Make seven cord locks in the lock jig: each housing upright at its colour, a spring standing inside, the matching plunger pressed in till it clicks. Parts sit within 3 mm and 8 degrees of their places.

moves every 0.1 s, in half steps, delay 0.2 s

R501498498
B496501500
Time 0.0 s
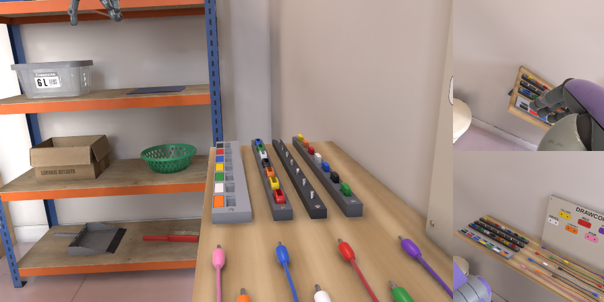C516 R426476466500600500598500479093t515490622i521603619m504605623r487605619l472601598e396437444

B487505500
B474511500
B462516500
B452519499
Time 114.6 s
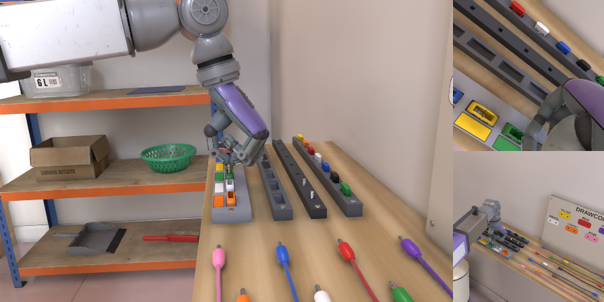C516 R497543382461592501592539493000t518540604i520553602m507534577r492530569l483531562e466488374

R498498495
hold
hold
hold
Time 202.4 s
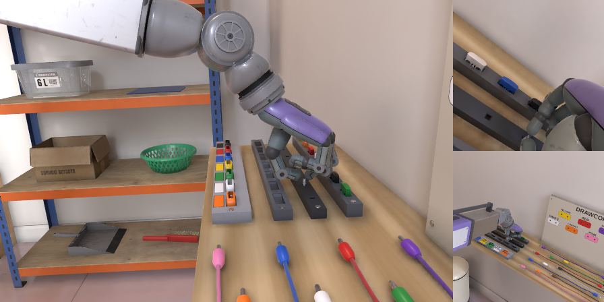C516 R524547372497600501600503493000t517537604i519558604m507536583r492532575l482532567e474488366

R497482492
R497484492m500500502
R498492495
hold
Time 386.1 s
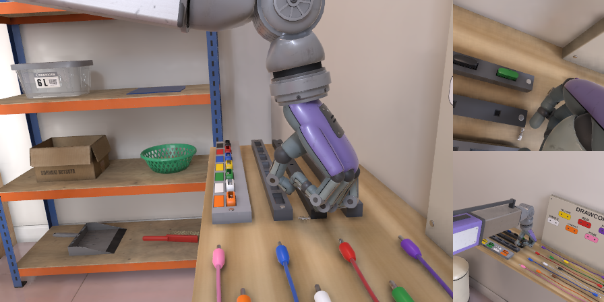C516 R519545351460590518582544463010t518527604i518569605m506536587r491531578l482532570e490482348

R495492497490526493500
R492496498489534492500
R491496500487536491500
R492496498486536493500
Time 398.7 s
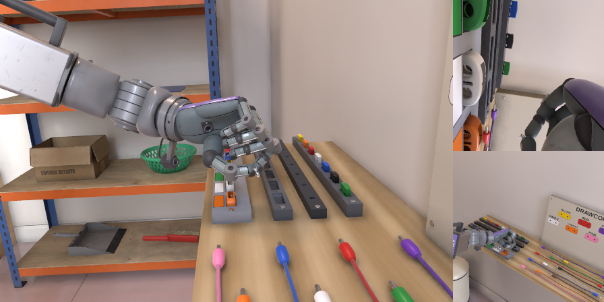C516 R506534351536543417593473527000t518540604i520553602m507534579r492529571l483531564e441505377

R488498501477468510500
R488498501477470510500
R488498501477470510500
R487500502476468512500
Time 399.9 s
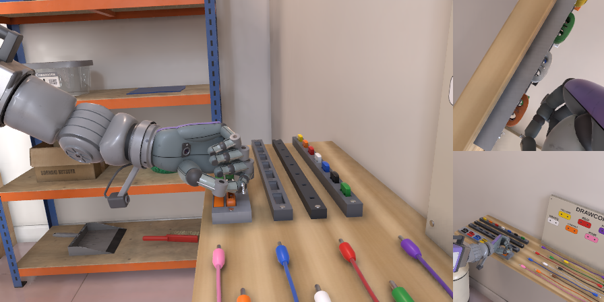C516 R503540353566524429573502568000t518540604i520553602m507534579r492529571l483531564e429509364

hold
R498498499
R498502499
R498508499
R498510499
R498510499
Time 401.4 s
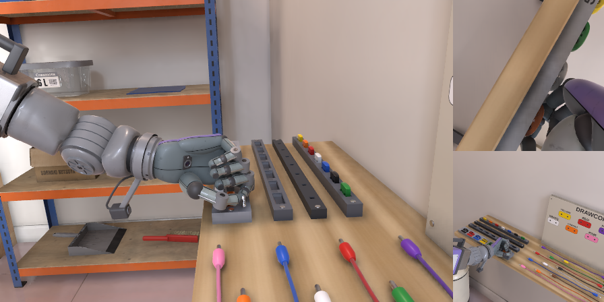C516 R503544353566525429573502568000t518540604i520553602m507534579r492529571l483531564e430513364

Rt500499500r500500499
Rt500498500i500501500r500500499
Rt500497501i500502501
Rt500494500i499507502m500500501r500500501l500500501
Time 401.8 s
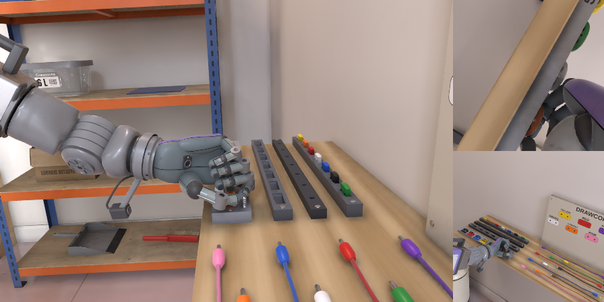C516 R503544353566525429573502568000t517539604i520553602m507534579r492529572l483531564e430513364

Ri498510502m500501504r500501503l500500502
Rt500497500i498510502m500502506l499501504
Rt501500500i498507501m500501503r499501503
Rt500501500m500501503r499501503
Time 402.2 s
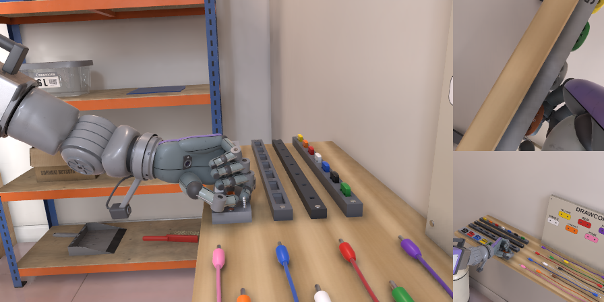C516 R503544353566525429573502568000t517535604i520557604m507534579r492530572l483531564e430513364

Ri499501500m500501503l500501502
R498492499i500499500l500501502
R498484499i500498500r500500501l501500503
R498474499i500497500l500500501
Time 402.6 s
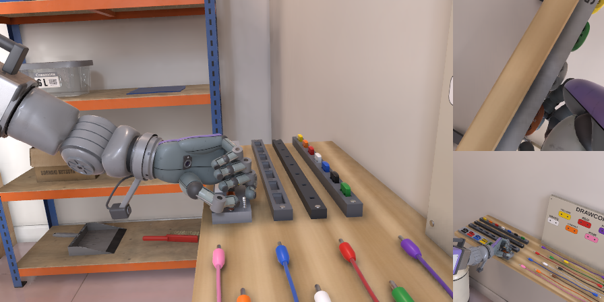C516 R503544353566525429573502568002t518534604i518566605m507535585r491531577l482532568e430513364

R499468497i500497499l500500501
R499466497l500500501
R499468497
R499478497508506502500i500499500
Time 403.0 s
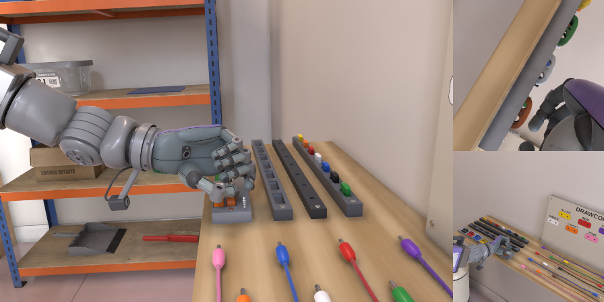C516 R503540353566525429573502568001t517534604i518563605m507536586r491531578l482532569e429509364

R501490494521512507500
R502498492530518511500
R500500491534520513500
R499498493535520511500
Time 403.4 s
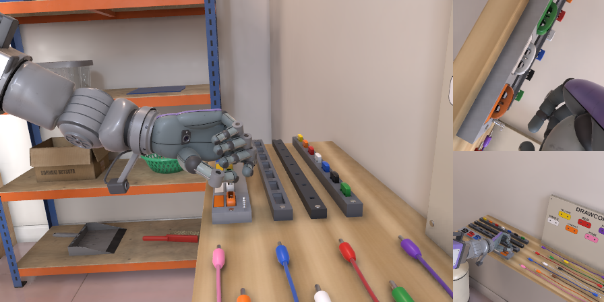C516 R503536352562530428576500565000t517534604i518562604m507536586r491531578l482532570e430504365

R499498493535520511500
R500500491535520511500
R501500489535520511500
R501500489535520511500
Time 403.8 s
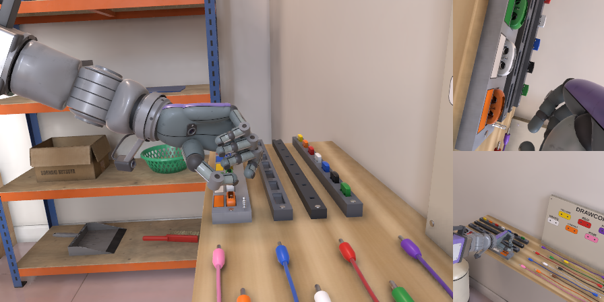C516 R502537351549552430584493554000t517534604i518562605m507536586r491531578l482532570e433498365

R500500491536520512500
R499500493536518512500
R499500493535518511500
R500500491535520511500
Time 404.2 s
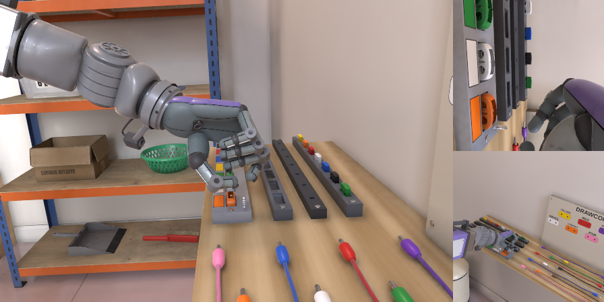C516 R502538350535571439591489540000t517534604i518562605m507536586r491531578l482532570e437493363

R500500491535520511500
R500500491535520511500
R500500491535520511500
R500500491536520512500
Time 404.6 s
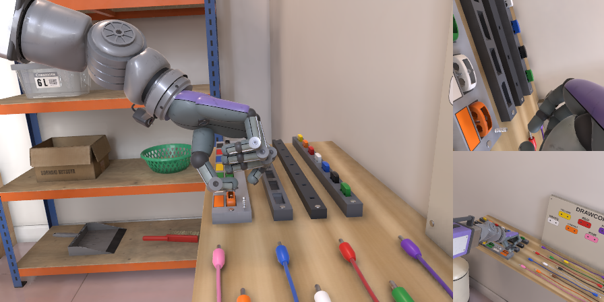C516 R502539349524584451596489527000t517534604i518562605m507536586r491531578l482532570e442488359

R500500491535520511500
R497500492535518511500
R497502492534520513500
R500500491535520511500
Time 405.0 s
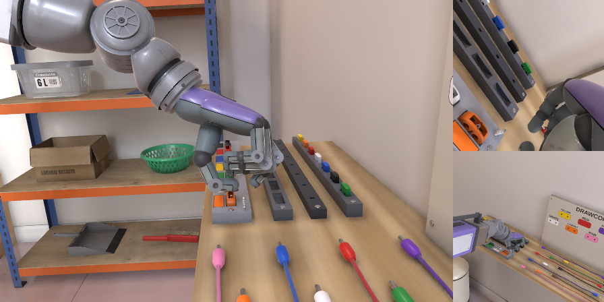C516 R502539348509596473599493509000t517534604i518562605m507536586r491531578l482532570e446485354

R500500491535520511500
R499502493525514508500
R498508495512506504500
hold
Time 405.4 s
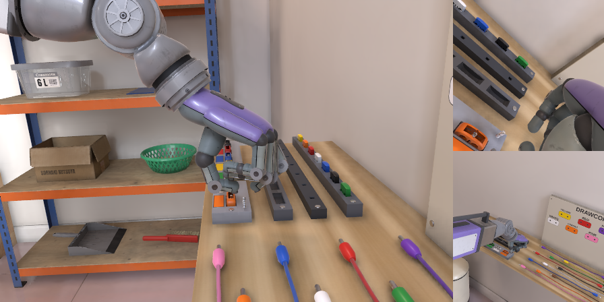C516 R502540348499600496600501495000t517534604i518562605m507536586r491531578l482532570e450483347

R498504499
hold
hold
hold
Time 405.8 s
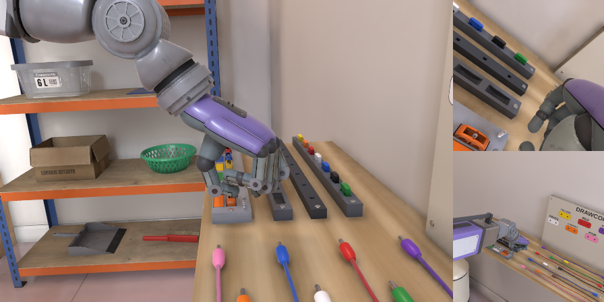C516 R502541347497600501600503492000t517534604i518562605m507536586r491531578l482532570e451483345

R499502520t500502500i500498500
R499508536t500501499i500498499r500500499l501500500
R499516533t500502499i500497499m500499497r500499496l501500497
R498520517t500501500m499500500r500500499l500501501
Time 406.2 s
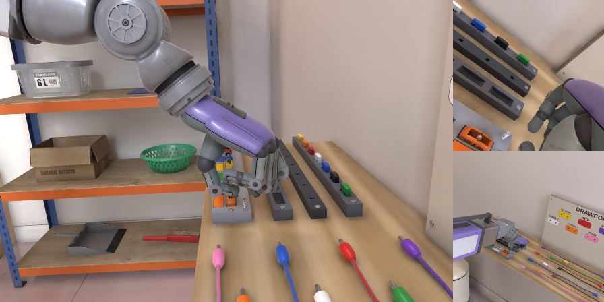C516 R502542350497600501600503493000t517535604i518561605m507536586r491531578l482532570e451484346

R499518506t500501499i500498499m500500499r500500499l501500500
R500512500t500500501i500500501m500501502r500501501l500501502
Rr500500501
Rt500500501i500500501
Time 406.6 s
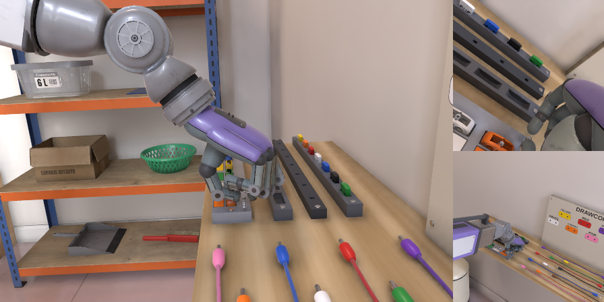C516 R502546353497600501600503493000t517537603i519559603m506536585r491531577l482532569e451487350

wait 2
R498496499
R498494499
R498498499
hold
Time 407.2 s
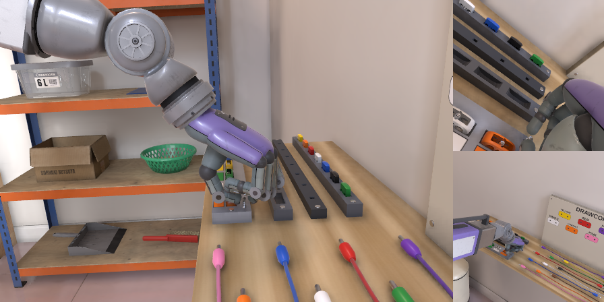C516 R502546353497600501600503493000t517537604i519559605m507536587r491531579l482533570e451487350

R498502499
hold
hold
hold
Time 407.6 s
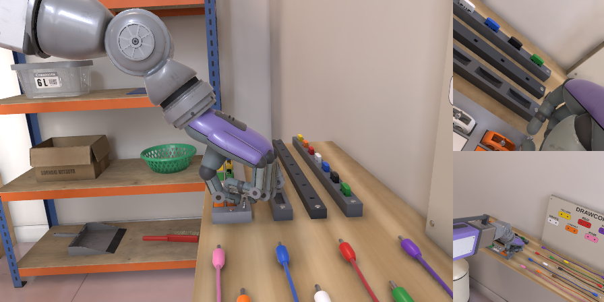C516 R502546353497600501600503493000t517537604i519559605m507536587r491531579l482533570e451487350

Rt500501500i500499499r500500499
Rm500500499r500500498l501500500
Rm499500500r500500499l501500501
Rl501500500
Ri500499500m500500499r500499499
Rm500499498r500499498l500500499
hold
Rt500501500i500499500m500500501r500501500l500500501
Rt500504500i501496499m500501502r500501501
Ri501495499
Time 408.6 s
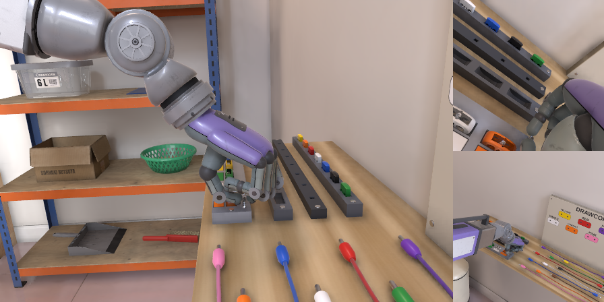C516 R502546353497600501600503493000t517538604i519557604m506535585r491531577l482532569e451487350

Rt500504500
Rt501499499i500500499m500500499r500499499l501500500
Rm500499498r500499497l501500499
Rm500499497l501500498
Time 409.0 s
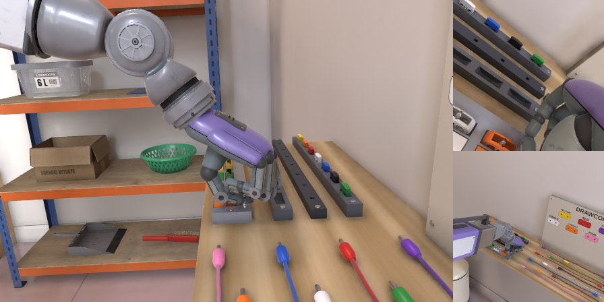C516 R502546353497600501600503493000t517540605i520555604m506536587r491532578l482532570e451487350

Rt500501499i500499500r500499497
Ri500499500m500499498l501500499
Rr500499498
Rr500500498
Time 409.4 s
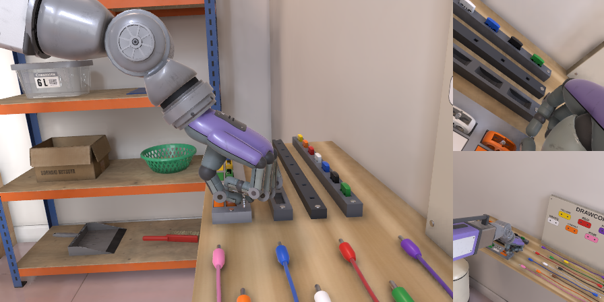C516 R502546353497600501600503493000t518538604i520555603m506535584r492531576l482532568e451487350

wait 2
R498492499
R498484499
R499474502
R502468513
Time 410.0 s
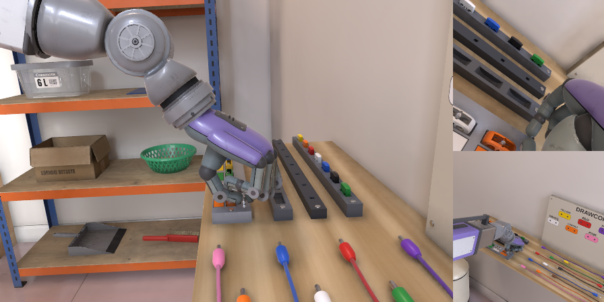C516 R502546353497600501600503493000t518539604i520555603m506535583r492531575l482532567e451487350

R514474539
R524484567
R531494588
R532498598
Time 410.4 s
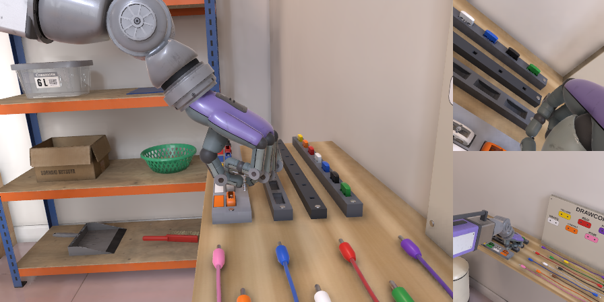C516 R503541357497600501600503492000t518539604i520555603m506535583r492531575l482532567e452483353

R533498601
R533498601
R536498600
R534498599
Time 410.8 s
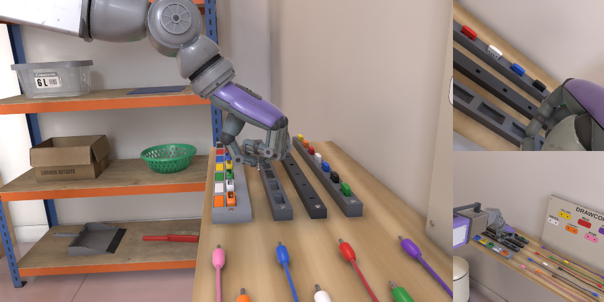C516 R509541375497600500600503492000t518539604i520555603m506535583r492531575l482532567e459483369

R533498601
R533498601
R535498602
R535500597
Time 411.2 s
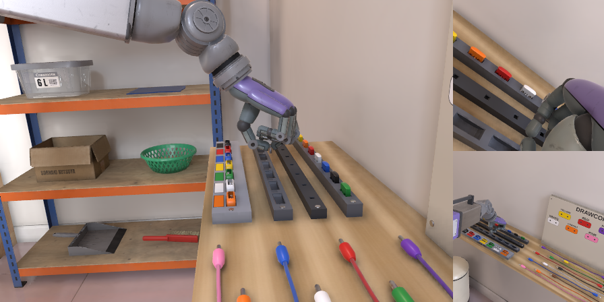C516 R516541395497600500600503492000t518539604i520555603m506535583r492531575l482532567e466483386

R530512585
R520524565
R510520537
hold
